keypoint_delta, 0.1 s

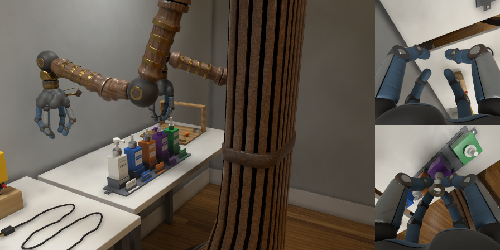R -130 466 1614, -6 100 -1, 88 5 -48, 30, tips 0 -25 179, 25 0 178, 0 24 179, -25 0 179. L -528 464 1377, 0 100 1, 99 0 -10, 50, tips 0 35 178, 34 0 179, 0 -35 179, -35 0 179. Base. Camera 698, 0 30 95, 100 0 0

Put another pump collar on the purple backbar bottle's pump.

R501502500512501494485500508t500510495i486500492m500485492r513499494 L500500500505500500496500501i500500500m500500500r500500500 B500500500
